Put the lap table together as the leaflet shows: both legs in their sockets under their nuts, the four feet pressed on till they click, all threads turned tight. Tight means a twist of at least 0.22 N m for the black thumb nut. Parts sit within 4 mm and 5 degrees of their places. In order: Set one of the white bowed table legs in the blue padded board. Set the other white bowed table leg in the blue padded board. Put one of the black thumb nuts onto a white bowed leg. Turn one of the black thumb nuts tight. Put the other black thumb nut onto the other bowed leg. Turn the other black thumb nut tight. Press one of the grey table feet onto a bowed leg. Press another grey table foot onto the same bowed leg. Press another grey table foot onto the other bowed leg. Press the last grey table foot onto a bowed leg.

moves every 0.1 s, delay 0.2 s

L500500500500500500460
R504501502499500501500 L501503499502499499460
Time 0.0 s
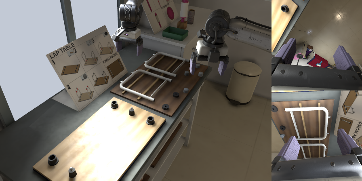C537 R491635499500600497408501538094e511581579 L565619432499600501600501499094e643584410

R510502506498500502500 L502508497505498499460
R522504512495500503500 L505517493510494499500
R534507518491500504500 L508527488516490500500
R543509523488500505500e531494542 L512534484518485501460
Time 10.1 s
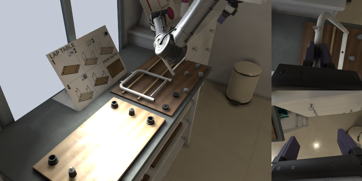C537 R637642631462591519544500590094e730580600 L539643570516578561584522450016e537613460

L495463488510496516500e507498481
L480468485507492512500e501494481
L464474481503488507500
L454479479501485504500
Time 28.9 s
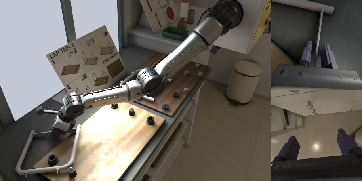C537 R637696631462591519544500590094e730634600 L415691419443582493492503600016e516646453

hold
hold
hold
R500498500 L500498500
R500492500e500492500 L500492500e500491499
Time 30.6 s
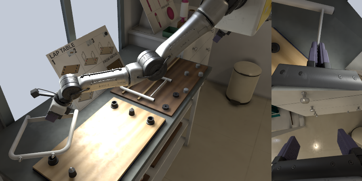C537 R637675631462591519544500590094e730612599 L415669419444582493492503600004e516624453

hold
L511499499498494501500e511517511
L524500498499488502500e521531523
L533504497499486502500e522533531
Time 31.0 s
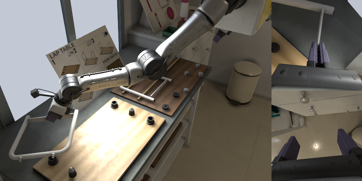C537 R637675631462591519544500590094e730612599 L415669418443582493491503600004e518627455

L533504496499486502500e518527535
L531501495499486502500e514520538
R498500499 L530500495499486502500e510514540
L530502495499486501500e506508540
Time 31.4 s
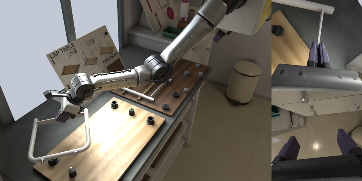C537 R637675631462591519544500590094e730612599 L428670418443580480471503596004e526639470

L530503495499486501500e503503539
L530501493499486502500e500498539
L529501493499486502500e497495537
L529502493499486501500e496493532
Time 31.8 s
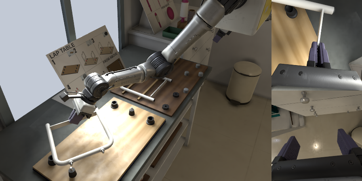C537 R637675631462591519544500590094e730612599 L441671416446578469451501587004e527641486

L529502492499486501500e496492528
L528501491500486502500e495490524
L528501491500486502500e493489522
L527501490499487501500e492487519
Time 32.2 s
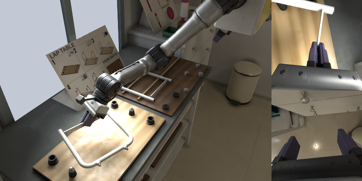C537 R637675631462591519544500590094e730612599 L454672413451577458434499575004e525638499

L526503491499487501500e490486516
L522505492499488501500e489485513
L519507493499490501500e489486510
L513511495499493500500e489488505
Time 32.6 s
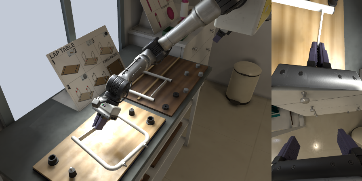C537 R637675631462591519544500590094e730612599 L466673409458575449421497561004e521632506

L508515497e490490502
L504517499500498499500e491491499
L502518500e492492497
L500514500e493494497
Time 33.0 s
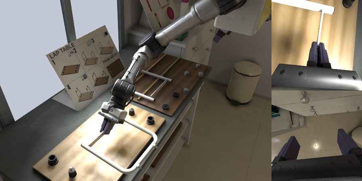C537 R637675631462591519544500590094e730612599 L471679408461575446416496554004e518628507

L500509500e494495498
L500506500e495495498
L500506500e495495498
hold
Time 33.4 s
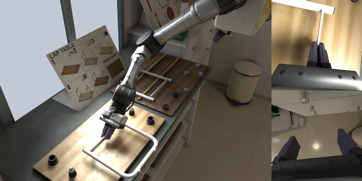C537 R637675631462591519544500590094e730612599 L471684408462575446416496553004e515626506

hold
hold
hold
L500500500500500500518
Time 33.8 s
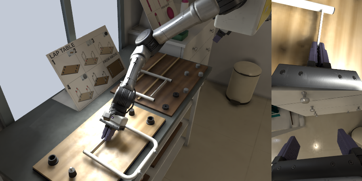C537 R637675631462591519544500590094e730612599 L471686408462575446416496553004e515625506

hold
hold
hold
hold
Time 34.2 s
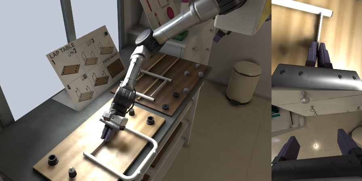C537 R637675631462591519544500590094e730612599 L471686407462575446416495553017e515626506

L500500500
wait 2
L500489501
L501479502
L503475501
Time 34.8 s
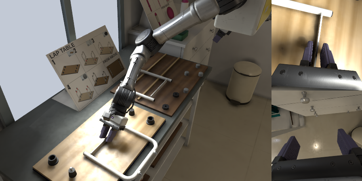C537 R637675631462591519544500590094e730612599 L471685408462575446416496553022e514625506

L505476500500500499503
L512481495
L520486490500500499505
L531492483501500498500e506512493
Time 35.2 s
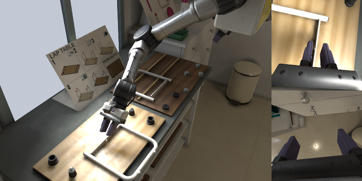C537 R637675631462591519544500590094e730612599 L473675408463575446415496553022e512620509

L538497479501500498503e509517488
L541499477501499498500e509518485
L541499477501499498503
L541500477501500498500
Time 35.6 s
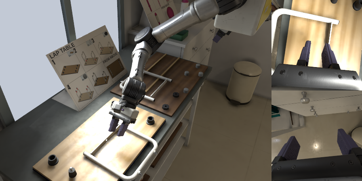C537 R637675631462591519544500590094e730612599 L487672401464577447415498553030e515627505

L541499476501500498503
L542500476501499497500e511517477
L538499478
L523500487
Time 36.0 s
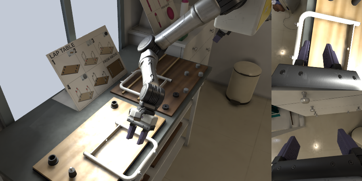C537 R637675631462591519544500590094e730612599 L505672392467579448415499553036e519634496

L508500495
L500500500
hold
L500501500500500499497
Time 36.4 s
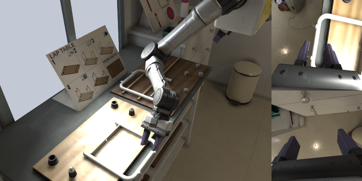C537 R637675631462591519544500590094e730612599 L513672387468579448415500552036e521636493

L499505498
L496511496
L494519492501501500500
L493526490
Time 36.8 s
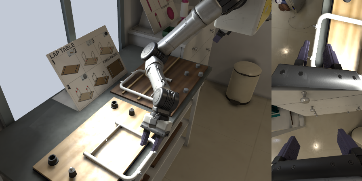C537 R637675631462591519544500590094e730612599 L513673387469580448415501552036e522636492

L495527491
L496525494500501500500e509508492
L497522497e509508494
L499518498e506506496
